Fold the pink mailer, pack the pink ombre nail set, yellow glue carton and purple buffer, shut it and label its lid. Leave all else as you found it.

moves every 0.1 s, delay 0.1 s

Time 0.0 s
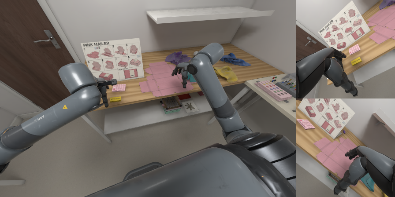C551 R546596363500600500468500595096t517487622i529606624m506607625r482607621e594604282 L447595328500600499531499405096t517513622i529394623m506393625r482393621e388580252 E482551

hold
B500500498
B500500492
B500500484
B500500475
R502500500 B500500468
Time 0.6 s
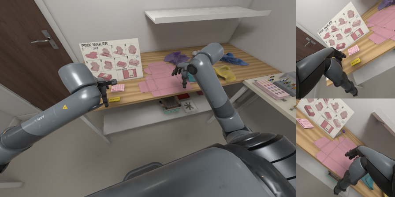C551 R546596362500600500468500595096t517487622i529606624m506607625r482607621e594604282 L447595328500600499531499405096t517513622i529394623m506393625r482393621e388580252 E482551

L501500500 B500500461
L501500500 B500500455
B500500448
L501499500 B500500443
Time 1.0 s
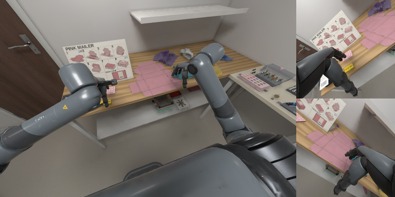C551 R546596362500600500468500595096t517487622i529606623m506607625r482607621e594604282 L448595328500600499531499405096t517513622i529394623m506393625r482393621e388580252 E482551

R501500499 B500500438
L501500500 B500500432
B500500426
B500500423
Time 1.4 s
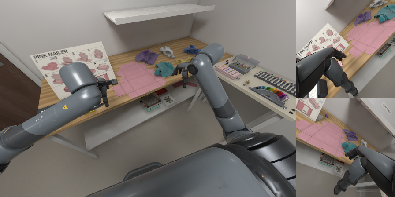C551 R546596362500600500468500595096t517487622i529606623m506607625r482607621e594604282 L448595328500600499531499405096t517513622i529394623m506393625r482393621e388580253 E482551

R501500500 B500500421
B500500417
B500500415
B500500415
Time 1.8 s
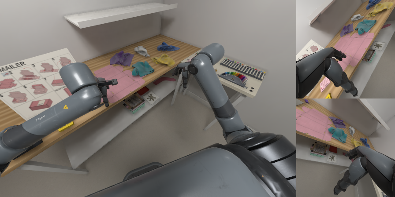C551 R547596362500600500468500595096t517487622i529606623m506607625r482607621e594604281 L448595328500600499531499405096t517513622i529394623m506393625r482393621e388580253 E482551

B500500415
B500500416
L500500500 B500500416
B500500418
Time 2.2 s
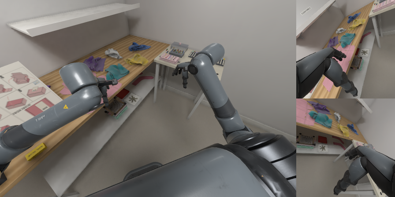C551 R547596362500600500468500595096t517487622i529606623m506607625r482607621e594604281 L448595328500600499531499405096t517513622i529394623m506393625r482393621e388580253 E482551

B500500421
B500500425
B500500430
B500500434
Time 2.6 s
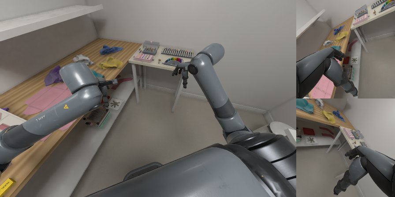C551 R546596362500600500468500595096t517487622i529606623m506607625r482607621e594604281 L448595328500600499531499405096t517513622i529394623m506393625r482393621e388580253 E482551

B500500439
B500500444
L499499499 B500500451
R499499500 B500500458
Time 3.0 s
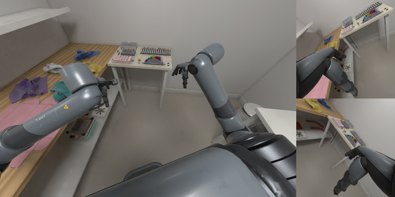C551 R546596362500600500468500595096t517487622i529606623m506607625r482607621e594604281 L448595328500600499531499405096t517513622i529394623m506393625r482393621e388580253 E482551

B500500465
R499500500 B500500472
R499500500 L499500500 B500500480
R499500500 B500500488
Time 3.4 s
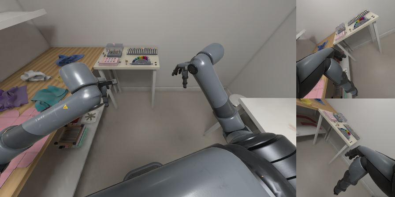C551 R546596362500600500468500595096t517487622i529606623m506607625r482607621e594604282 L448595328500600499531499405096t517513622i529394623m506393625r482393621e388580253 E482551

R498500500
L499500499
hold
hold
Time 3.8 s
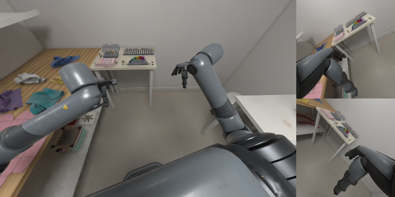C551 R546596363500600500468500595096t517487622i529606623m506607625r482607621e594604282 L447595328500600499531499405096t517513622i529394623m506393625r482393621e388580252 E482551

hold
hold
B505500500
B515500500
B527500499
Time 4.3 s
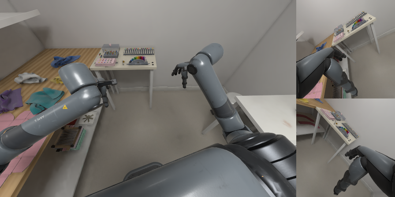C551 R546596363500600500468500595096t517487622i529606623m506607625r482607621e593604283 L447595328500600499531500405096t517513622i529394623m506393625r482393621e388580253 E482551

B536500499
B545500499
B553500499
B560500499
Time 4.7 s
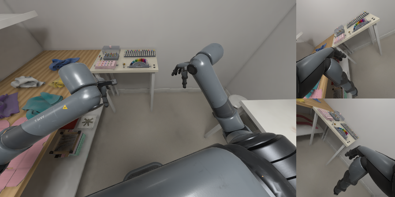C551 R546596363500600500468500595096t517487622i529606623m506607625r482607621e594604282 L447595328500600499531499405096t517513622i529394623m506393625r482393621e388580253 E482551

B563500499
B567500500
B567500500
B566500500
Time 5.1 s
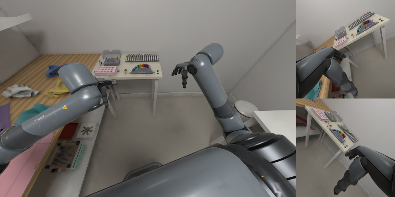C551 R546596363500600500468500595096t517487622i529606623m506607625r482607621e594604282 L447595328500600499531499405096t517513622i529394623m506393625r482393621e388580252 E482551

B564500499
B560500499
B554500499
B545500499
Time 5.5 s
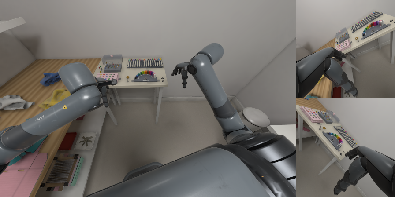C551 R546596362500600500468500595096t517487622i529606623m506607625r482607621e594604282 L447595328500600499531499405096t517513622i529394623m506393625r482393621e388580252 E482551

B537500500
B527500500
B517500500
hold
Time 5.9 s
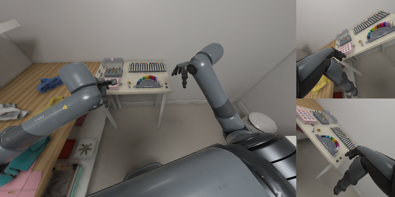C551 R546596362500600500468500595096t517487622i529606623m506607625r482607621e594604281 L447595328500600499531499405096t517513622i529394623m506393625r482393621e388580252 E482551

B501500505
B499500513
B500500522
R498501501 L498501501 B500500531
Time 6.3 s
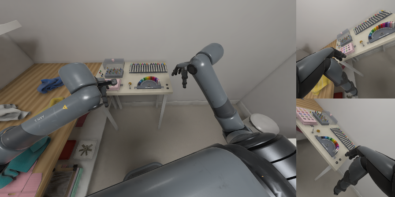C551 R546596363500600500468500595096t517487622i529606623m506607625r482607621e593604282 L447595328500600499531499405096t517513622i529394623m506393625r482393621e388580253 E482551

B500500539
R499500500 B500500546
R499499499 B500500552
R499499500 L499500499 B500500558
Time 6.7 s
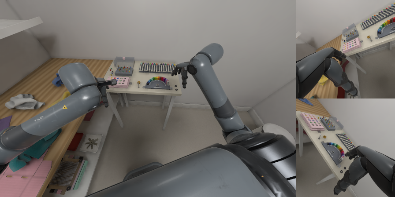C551 R546596362500600500468500595096t517487622i529606623m506607625r482607621e594604282 L447595328500600499531499405096t517513622i529394623m506393625r482393621e388580252 E482551

B500500564
B500500570
B500500574
R499499499 B500500577
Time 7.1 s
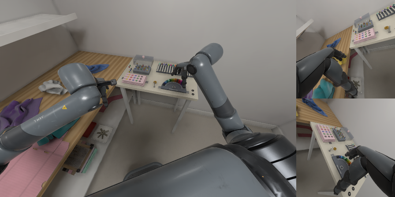C551 R545596363500600500468500595096t517487622i529606623m506607625r482607621e593604282 L447595328500600499531499405096t517513622i529394623m506393625r482393621e388580252 E482551

L500499499 B500500580
B500500583
R500500500 B500500585
B500500586
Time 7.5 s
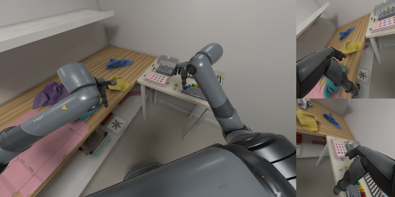C551 R545596363500600500468500595096t517487622i529606623m506607625r482607621e593604282 L447595328500600499531499405096t517513622i529394623m506393625r482393621e388580252 E482551

B500500583
B500500582
B500500580
B500500577
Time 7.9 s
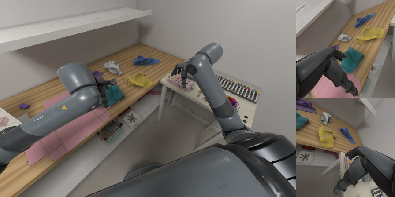C551 R545596363500600500468500595096t517487622i529606623m506607625r482607621e593604282 L447595328500600499531499405096t517513622i529394623m506393625r482393621e388580252 E482551

B500500574
B500500570
B500500564
B500500557
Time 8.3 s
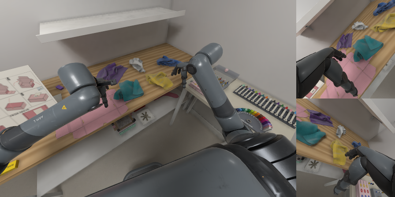C551 R545596363500600500468500595096t517487622i529606623m506607625r482607621e594604282 L447595328500600499531499405096t517513622i529394623m506393625r482393621e388580252 E482551

B500500551
R501500500 L501500500 B500500543
B500500536
R501500499 B500500528
